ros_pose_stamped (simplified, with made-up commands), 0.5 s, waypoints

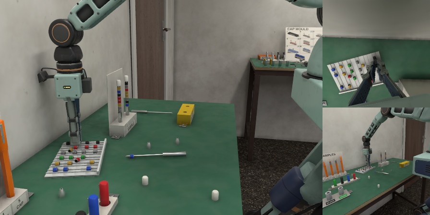R 670 17 26, 0 0 -100, 27 -96 0, 8. Base. Camera 298 717 340, 18 -94 -29, -98 -18 0
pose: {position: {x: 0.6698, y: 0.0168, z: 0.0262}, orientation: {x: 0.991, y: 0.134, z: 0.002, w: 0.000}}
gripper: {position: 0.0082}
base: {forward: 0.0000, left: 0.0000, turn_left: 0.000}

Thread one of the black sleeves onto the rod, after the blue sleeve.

pose: {position: {x: 0.6535, y: 0.0229, z: 0.0414}, orientation: {x: 0.991, y: 0.136, z: 0.000, w: 0.001}}
gripper: {position: 0.0001}
base: {forward: 0.0001, left: 0.0002, turn_left: 0.000}
